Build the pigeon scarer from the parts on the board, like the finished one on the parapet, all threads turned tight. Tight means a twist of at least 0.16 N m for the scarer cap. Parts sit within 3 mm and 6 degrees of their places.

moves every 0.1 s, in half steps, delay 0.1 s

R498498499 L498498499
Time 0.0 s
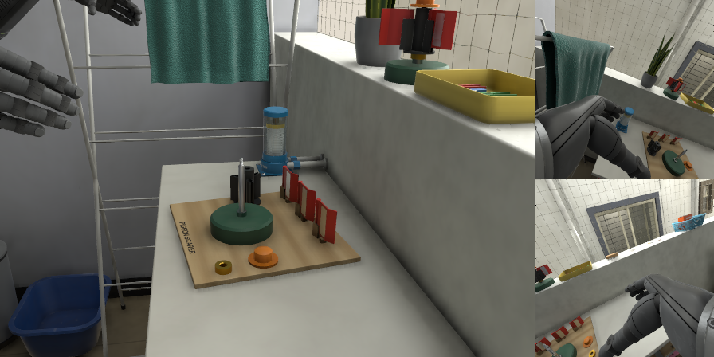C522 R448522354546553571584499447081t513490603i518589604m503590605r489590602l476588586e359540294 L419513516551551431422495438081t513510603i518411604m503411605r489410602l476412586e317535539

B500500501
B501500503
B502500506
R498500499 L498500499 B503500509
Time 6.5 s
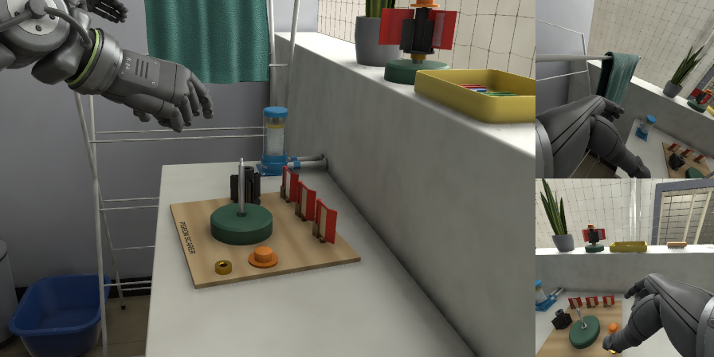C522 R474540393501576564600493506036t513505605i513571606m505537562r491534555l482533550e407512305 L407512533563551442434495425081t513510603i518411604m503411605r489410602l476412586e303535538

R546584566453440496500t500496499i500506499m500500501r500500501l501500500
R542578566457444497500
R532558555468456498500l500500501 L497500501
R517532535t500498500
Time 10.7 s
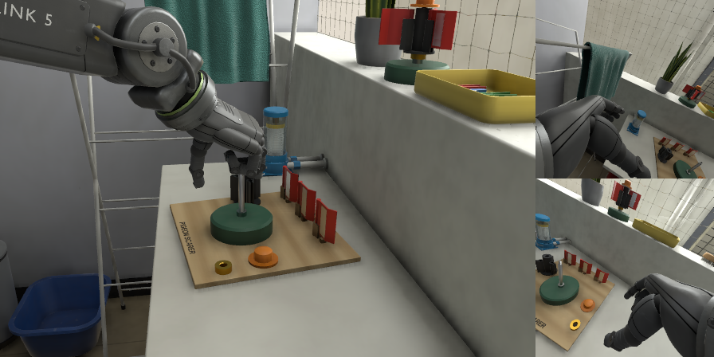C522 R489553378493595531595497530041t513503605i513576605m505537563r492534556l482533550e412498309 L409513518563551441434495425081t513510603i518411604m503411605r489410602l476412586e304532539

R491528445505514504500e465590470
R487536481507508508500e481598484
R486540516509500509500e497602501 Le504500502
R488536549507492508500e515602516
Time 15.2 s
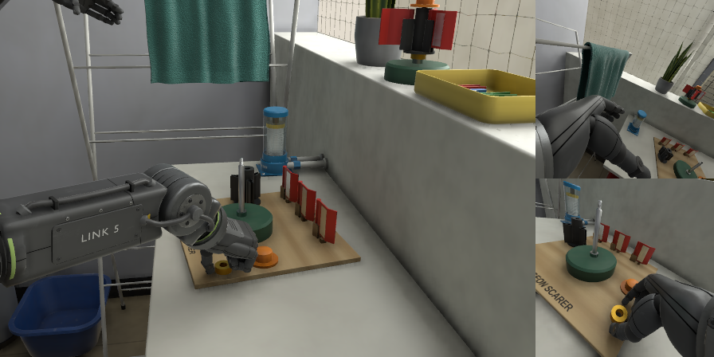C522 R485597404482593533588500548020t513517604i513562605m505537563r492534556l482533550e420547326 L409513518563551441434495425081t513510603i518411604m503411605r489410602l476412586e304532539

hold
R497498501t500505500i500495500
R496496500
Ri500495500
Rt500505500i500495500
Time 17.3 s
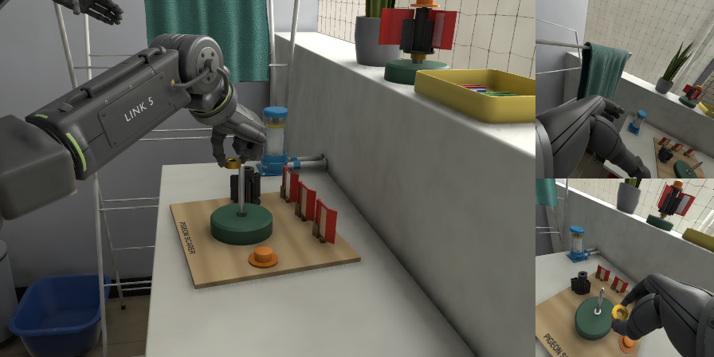C522 R488560426482593532587500549011t513523604i513556605m505537554r492534548l482534544e434540340 L409513518563551442434495425081t513510603i518411604m503411605r489410602l476412586e304532539

R508504577m500501499r500501499l500501499
R503512550
R502510523
hold
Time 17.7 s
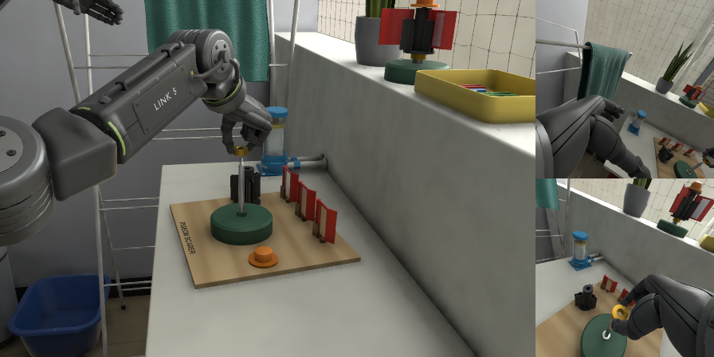C522 R489561437482593532587500549011t513523604i513556605m505538553r492535547l482535543e438542350 L409513518563551441434495425081t513510603i518411604m503411605r489410602l476412586e304532539

R500502500
hold
hold
hold
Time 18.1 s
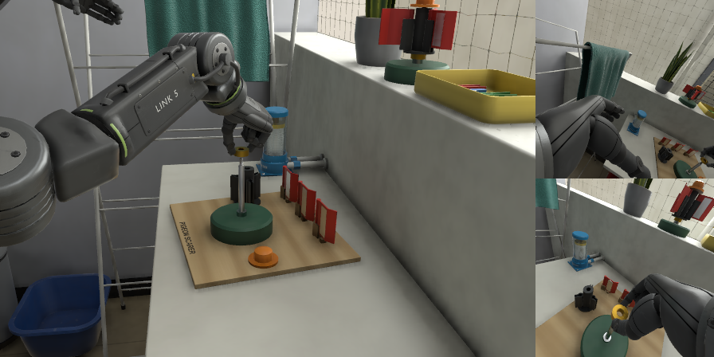C522 R490561437482593533587500549011t513523604i513556605m505538553r492535547l482535543e438542350 L409513518563551441434495425081t513510603i518411604m503411605r489410602l476412586e304532539

R497502496502506501500
R497508496503512499500
R499514497
R499518497500506500500
R499520497
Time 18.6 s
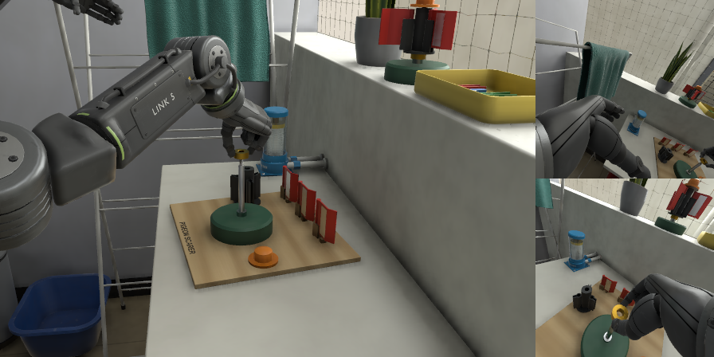C522 R490563437484592535590499544011t513523604i513556605m505538553r492535547l482535543e437544349 L409513518563551441434495425081t513510603i518411604m503411605r489410602l476412586e304532539

R499520497
R498516499
R498512499
R498510499
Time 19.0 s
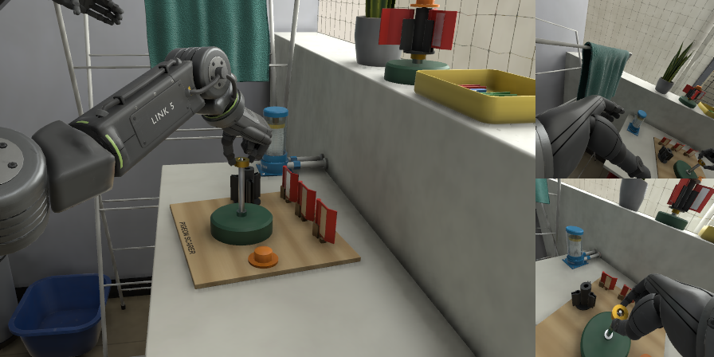C522 R490567437483593534590500544011t513523604i513556605m505538553r492535547l482535543e436545349 L409513518563551441434495425081t513510603i518411604m503411605r489410602l476412586e304532539

R498508499
hold
R497502496
hold
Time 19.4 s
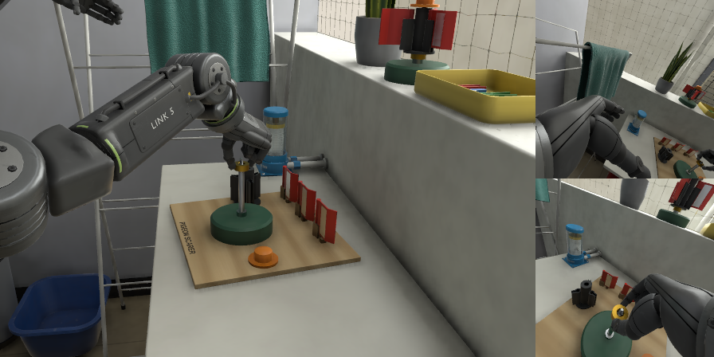C522 R490568437483593534590500544011t513523604i513556605m505538553r492535547l482535543e436545349 L409513518563551441434495425081t513510603i518411604m503411605r489410602l476412586e304532539

hold
hold
hold
R498502499
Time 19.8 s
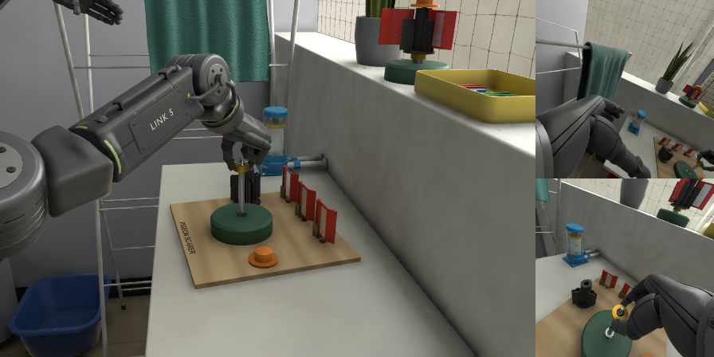C522 R490568437483593534590500544011t513523604i513556605m505538553r492535547l482535543e436545349 L409513518563551441434495425081t513510603i518411604m503411605r489410602l476412586e304532539

R500506500
R500510500
R500512500
R499512497
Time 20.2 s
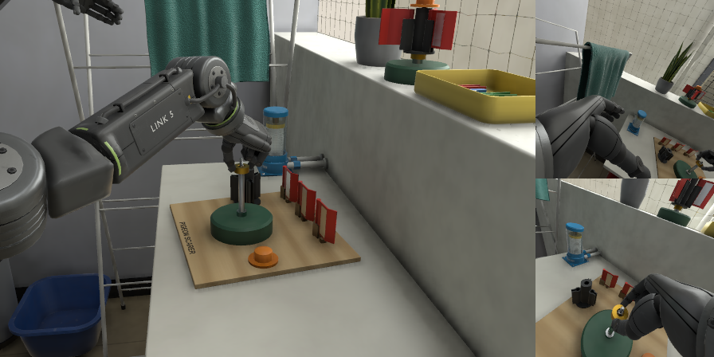C522 R490569437483593534590500544011t513523604i513556605m505538553r492535547l482535543e436546349 L409513518563551441434495425081t513510603i518411604m503411605r489410602l476412586e304532539

R499512497
R499512497
R498512499
R498514499
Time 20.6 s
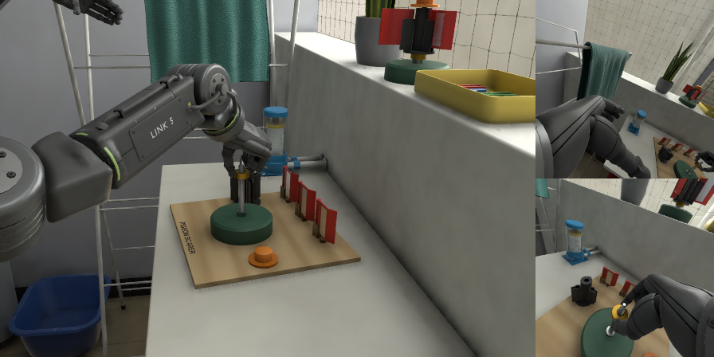C522 R490571437483593534590500544011t513523604i513556605m505538553r492535547l482535543e435547349 L409513518563551441434495425081t513510603i518411604m503411605r489410602l476412586e304532539

R498514499
R499514497
R499512497
R499512497
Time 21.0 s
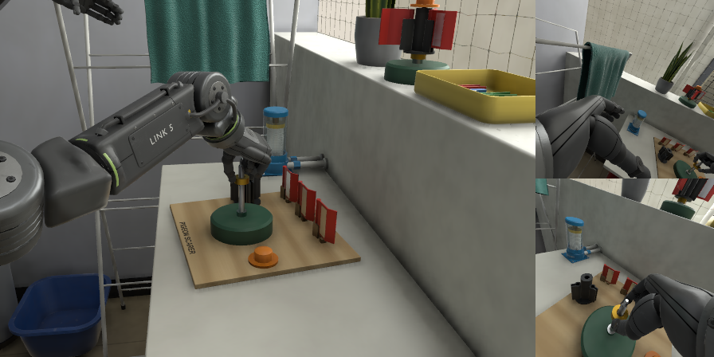C522 R490574437483593534590500544011t513523604i513556605m505538553r492535547l482535543e435548349 L409513518563551441434495425081t513510603i518411604m503411605r489410602l476412586e304532539

R498512499
R498514499
R499514497
R499514497
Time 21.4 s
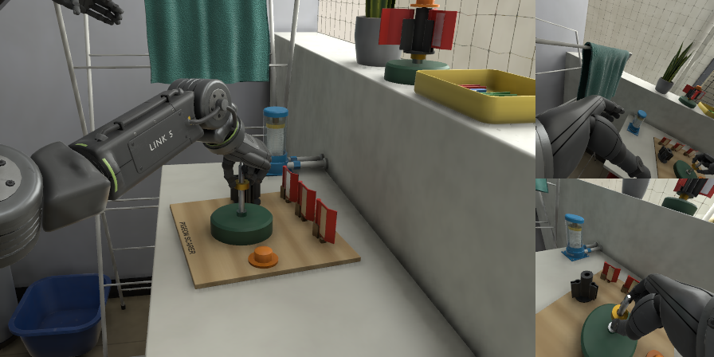C522 R490577437483593534590500544011t513523604i513556605m505538553r492535547l482535543e434549350 L409513518563551441434495425081t513510603i518411604m503411605r489410602l476412586e304532539

R499512497
R498512499
R498512499
R498514499
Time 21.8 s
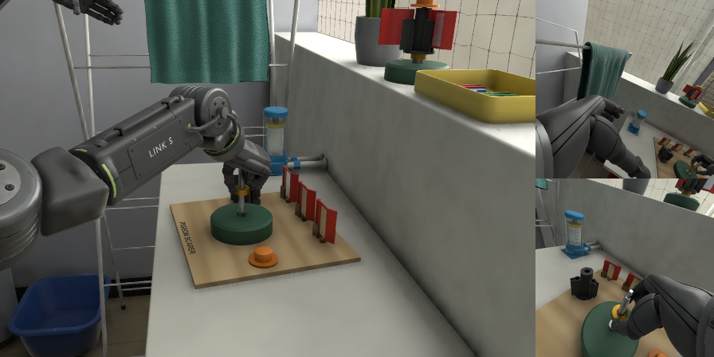C522 R490579437483592534590500544011t513523604i513556605m505538553r492535547l482535543e433550350 L409513518563551441434495425081t513510603i518411604m503411605r489410602l476412586e304532539

R499514497
R499514497
R499512497
R498512499
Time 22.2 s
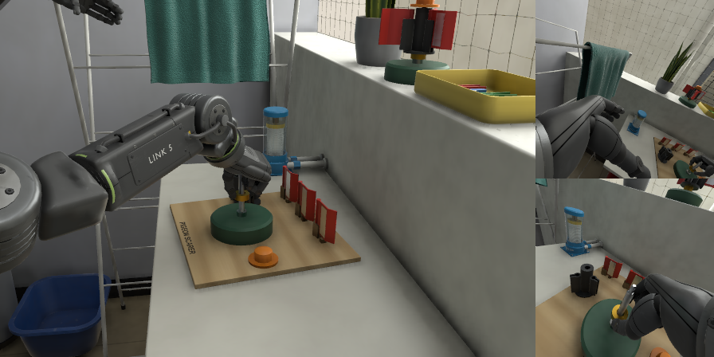C522 R490582437483593534590500544011t513523604i513556605m505538553r492535547l482535543e433551350 L409513518563551441434495425081t513510603i518411604m503411605r489410602l476412586e304532539

R498514499
R498514499
R499514497
R499512497
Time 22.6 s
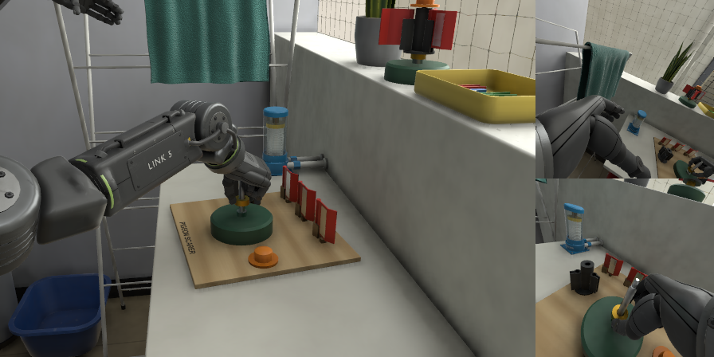C522 R490584437483593534590500544011t513523604i513556605m505538553r492535547l482535543e432552350 L409513518563551441434495425081t513510603i518411604m503411605r489410602l476412586e304532539

R498512499
R498512499e500498500
R498512499
R499510497
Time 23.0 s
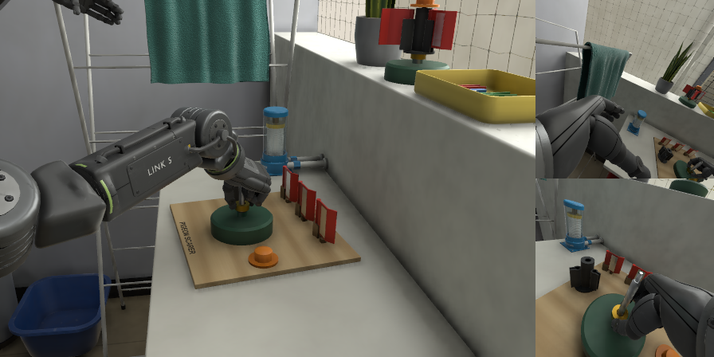C522 R490587437483593534590500544011t513523604i513556605m505538553r492535547l482535543e432552350 L409513518563551441434495425081t513510603i518411604m503411605r489410602l476412586e304532539

hold
hold
hold
hold
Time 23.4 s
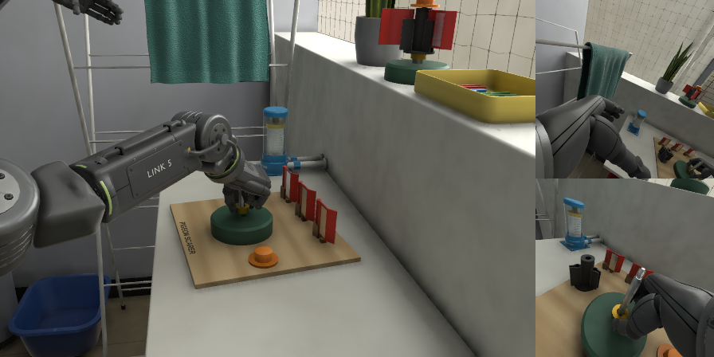C522 R490588437484592534590500544011t513523604i513556605m505538553r492535547l482535543e432552350 L409513518563551441434495425081t513510603i518411604m503411605r489410602l476412586e304532539

R499500497t501506499i501494499 L499498497
R499496497t500501500i500500501
R500484496t500499500i500501500
R501474494t500499500i500501500
R501476494t500498500i500502499
Rt500497500i500503500
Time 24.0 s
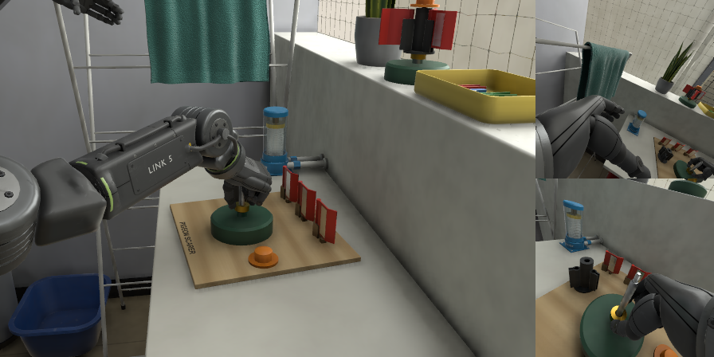C522 R490585436483593534590500544014t513521604i513557605m505538553r492535547l482535543e432551350 L409513518563551441434495425081t513510603i518411604m503411605r489410602l476412586e304532539

Rt500492500i500508500m500499504r500500501l500498502
Rm500499506r500499505l500498505
Ri500505500m500499506
Rt499497500m500500505l500500502
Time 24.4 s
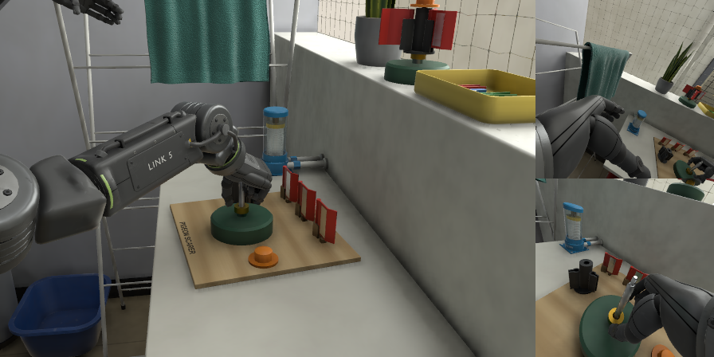C522 R490584436483593534590500544025t513514604i513565605m505537558r492534551l482533547e433550349 L409513518563551441434495425081t513510603i518411604m503411605r489410602l476412586e304532539

Ri500501500r500500502l501500501
Rt499497501i500504501m500500506l501500501
Rt500491501i502512501m499503519r500500502
R498498499t500483500i504518500m499520536l500500501
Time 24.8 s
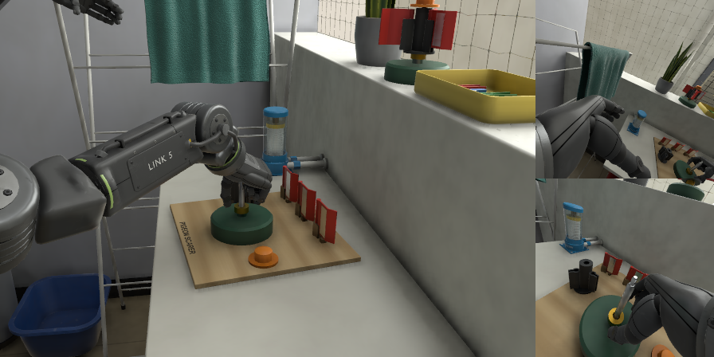C522 R490584436483593534590500544029t512511605i513569606m505536564r492534553l482533548e433550349 L409513518563551441434495425081t513510603i518411604m503411605r489410602l476412586e304532539

Rt500481498i505517498m500546537r500500502l500500501
Rt500486498i505511498m501545523l500500502
Rm501534507
hold
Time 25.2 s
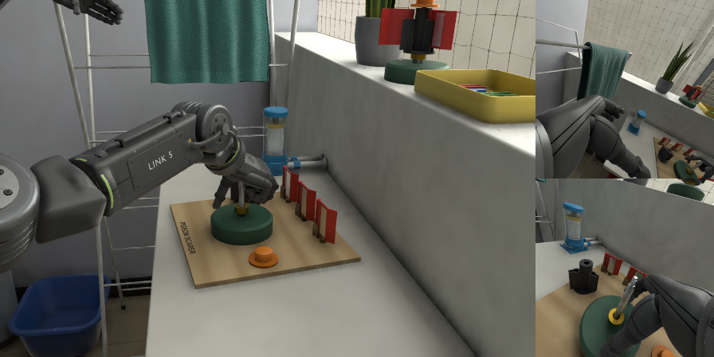C522 R490584436483593534590500544080t512491604i519587605m505580605r492534555l482533550e433550349 L409513518563551441434495425081t513510603i518411604m503411605r489410602l476412586e304532539

hold
R498472499t500502501i500497501m500497500
R498442504500498500500t500508501i500491501m500490500
R500412520t500511501i500488501m500488500
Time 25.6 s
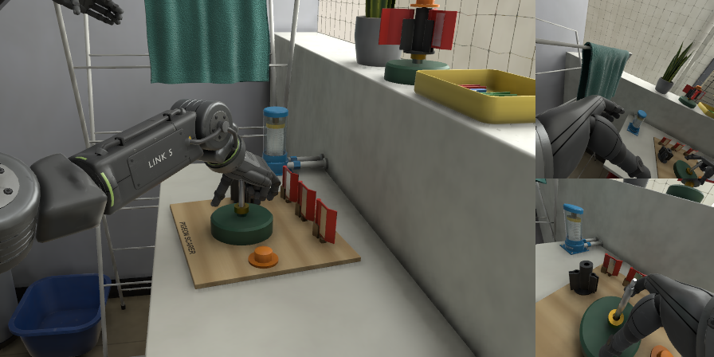C522 R490580437483593534590500544080t512492604i519584606m505585605r492534555l482533550e434549349 L409513518563551441434495425081t513510603i518411604m503411605r489410602l476412586e304532539

R499400539500496500500t500511501i500489500m500489500
R498418574500494500500i500492500m500495500
R497450605t500505499i500497500m500495500
R496494620500496500500t500504499i500498500
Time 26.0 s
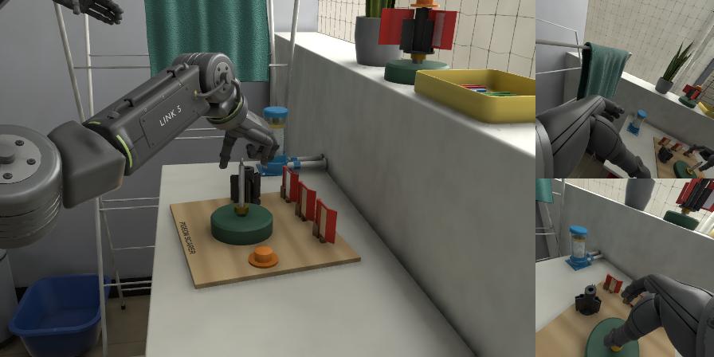C522 R490567447482593533589500546057t513504605i519573606m505574605r492534555l482533550e439545359 L409512518563551442434495425081t513510603i518411604m503411605r489410602l476412586e304532539

R497526618500496500500t500498500m500497500
R497550590t500504500i500495499m500495499r500500498l500500498
R498558556501498498500t500502500i500499500m500499500r499500500l500500499
R497544525t500501499m500501500l500500501
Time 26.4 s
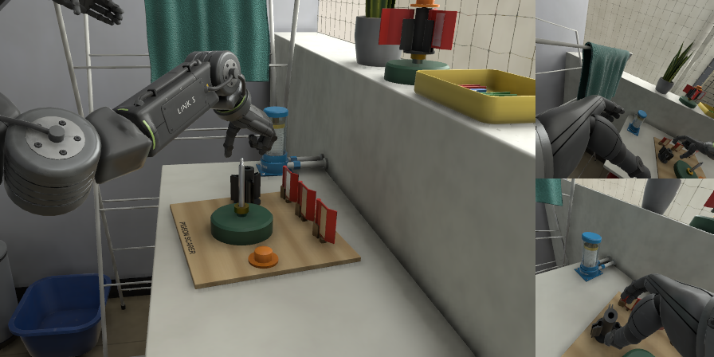C522 R490573464481593533588501548050t513507605i519570605m505570605r492534554l482533549e440546374 L409513518563551441434495425081t513510603i518411604m503411605r489410602l476412586e304532539

Rt500497499m500501500r500500501l500500501
R498508499t500500499m500501500
hold
Rt500502500
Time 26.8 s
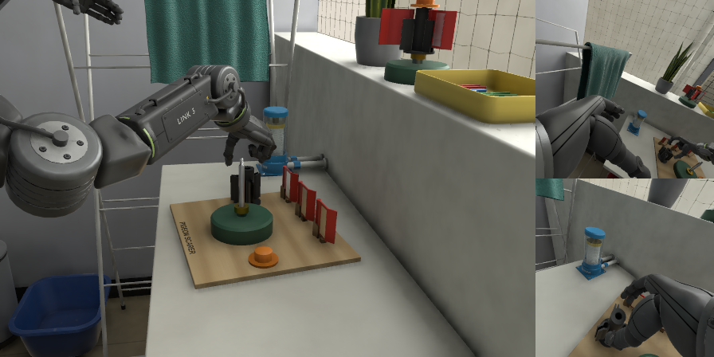C522 R490576466482593533588500548053t513506604i519571606m505571605r492534555l482533550e439548376 L409513518563551441434495425081t513510603i518411604m503411605r489410602l476412586e304532539

hold
hold
hold
R500498496
hold
R500498496
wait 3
R503502499500506500500
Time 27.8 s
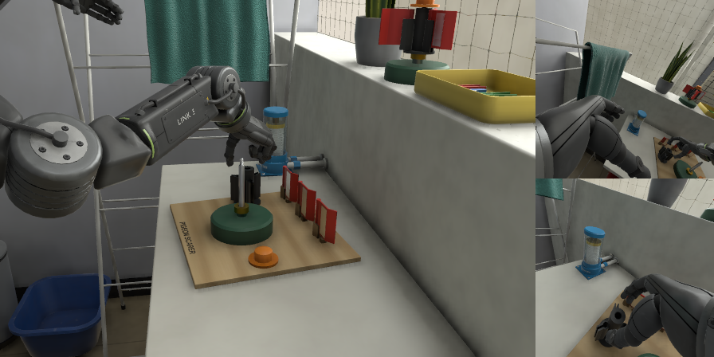C522 R490576465482593533588500548052t513507604i519571606m505571605r492534555l482533550e439548375 L409513518563551441434495425081t513510603i518411604m503411605r489410602l476412586e304532539

R506506501500510500500
R506516501500510500500
R503522499
R501526498e497504501
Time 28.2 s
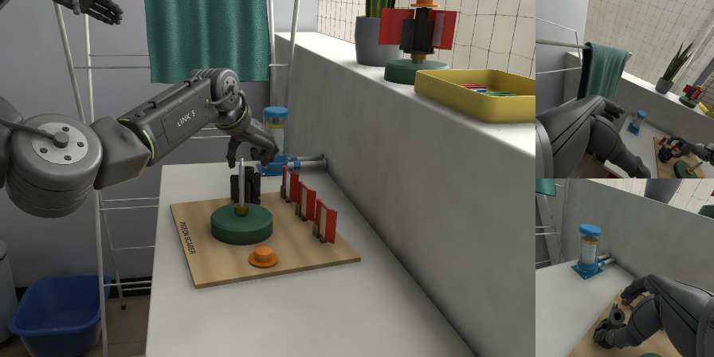C522 R491579466483593534590500544052t513507604i519571606m505571605r492534555l482533550e438549376 L409513518563551441434495425081t513510603i518411604m503411605r489410602l476412586e304532539

R499526497
R499518497
hold
hold
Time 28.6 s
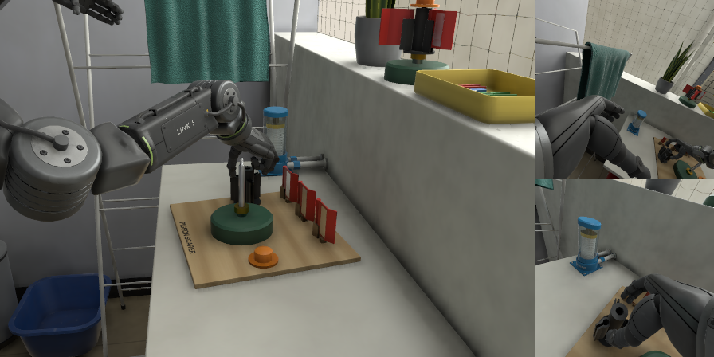C522 R491582466483593534590500544052t513507604i519571606m505571605r492534555l482533550e438549376 L409513518563551441434495425081t513510603i518411604m503411605r489410602l476412586e304532539

hold
R499498497500494500500t500503500i500499500m500497500
R499498497500490500500t500506500i500496500m500495500
R499498497501490498500m500495500
R499498497t500505500i500496500m500495500
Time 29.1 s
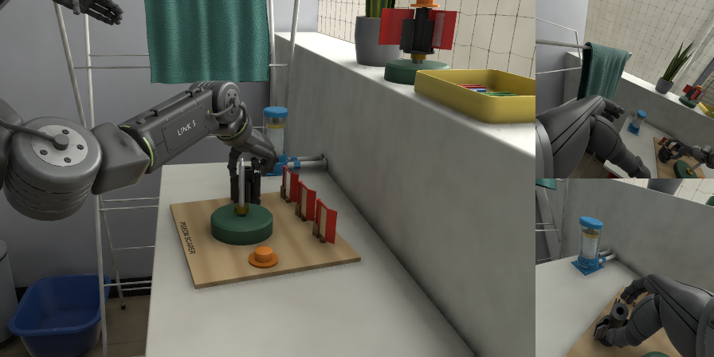C522 R491582466482593533588500547045t513511604i519569606m505568605r492534555l482533550e438549376 L409513518563551441434495425081t513510603i518411604m503411605r489410602l476412586e304532539

Rt500504500i500495500m500495500
Rt500504500i500495500m500495500
Rt500504500i500494500m500495500
Rt500504500i500494500m500495500
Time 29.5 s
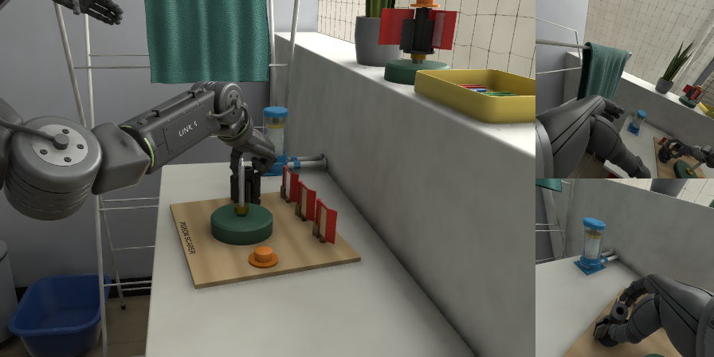C522 R491582466482593533588500548035t513515604i519563606m505562605r492534555l482533550e438549376 L409513518563551441434495425081t513510603i518411604m503411605r489410602l476412586e304532539

Rt500504500i500494500m500495500
Rt500504500i500493500m500495500
Rt500504500i500493500m500495500
R499494497t500504500i500493499m500495500
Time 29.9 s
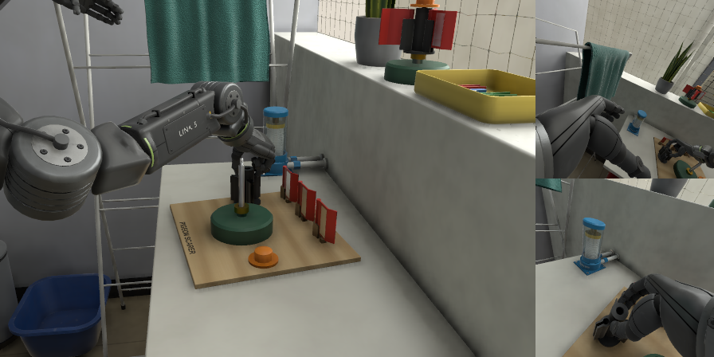C522 R491582466482593533588500548024t513520604i520556606m505556605r492534555l482533550e438549376 L409513518563551441434495425081t513510603i518411604m503411605r489410602l476412586e304532539

R498474495t500499500i500499499m500495500
R497448492500498500500m500495500
R499414484500496500500t500507499i500495499m500499499
R498388477499494502500t501516496i499491498m500497497r500500498l500500498
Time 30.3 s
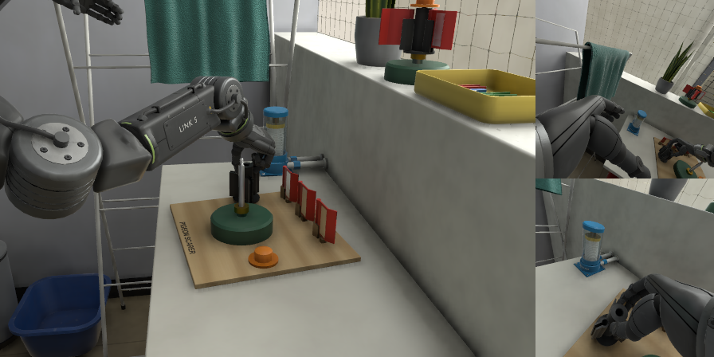C522 R491577465482593533587499549023t513518605i520554605m505551606r492534555l482533550e440546375 L409513518563551441434495425081t513510603i518411604m503411605r489410602l476412586e304532539

R498370471500492500500t502522494i499489497m500494496l501500498
R497366463500490500500m500492496r500500497
R496378443500488500500t503519495i498489497m500492497l501500498e523436456
R495398418500488500500r500500498e520428425
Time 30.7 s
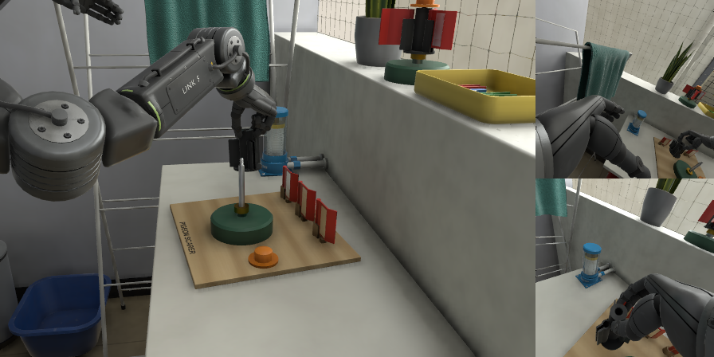C522 R491558461481593532586500552019t512521604i521553606m505552605r492534553l483533548e443540372 L409513518563551441434495425081t513510603i518411604m503411605r489410602l476412586e304532539

R495434394499490502500i498489496r500500498l500500498e508438400
R494468382499492502500r500500498l500500498e492464395
R495496398501494503500
R495510427r500500498l500500498
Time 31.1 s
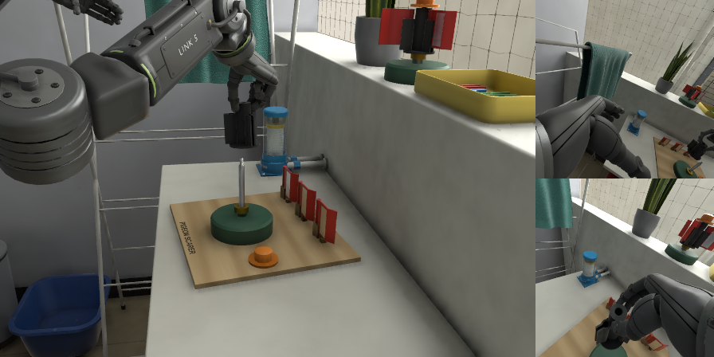C522 R491545446479593531582500557019t512521604i521553606m506552605r492534551l482533546e444530357 L409513518563551441434495425081t513510603i518411604m503411605r489410602l476412586e304532539

R497512459499496502500
hold
Rt504519495r499501499l500501499
hold
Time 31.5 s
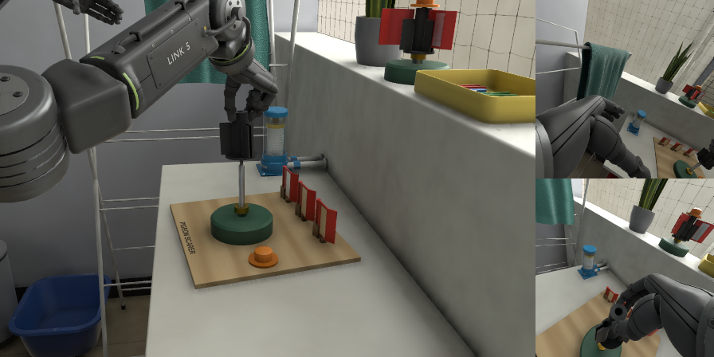C522 R490547437478593530581500559019t512521604i521553605m506552605r492534549l482533544e442531349 L409512518563551441434495425081t513510603i518411604m503411605r489410602l476412586e304532539

hold
R502500496509500504500t503519494i497488496m499493497r500501499l500501499
R504502495515500510500
R504510495515500510500
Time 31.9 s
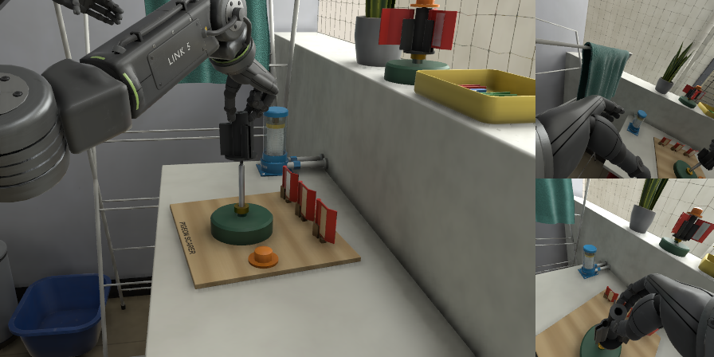C522 R490547437477592532581500559019t513520605i520553606m505552605r491535548l482534543e442531349 L409513518563551441434495425081t513510603i518411604m503411605r489410602l476412586e304532539

R502518496
R499522497
R499526497
R499530497
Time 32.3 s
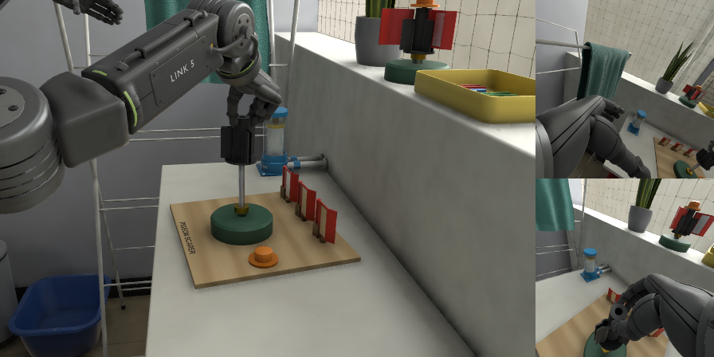C522 R491549436473589537581500559019t513521604i520553606m505552605r492535547l482535543e441533348 L409513518563551441434495425081t513510603i518411604m503411605r489410602l476412586e304532539

R499536497
R496548498
R496556498
R496560498
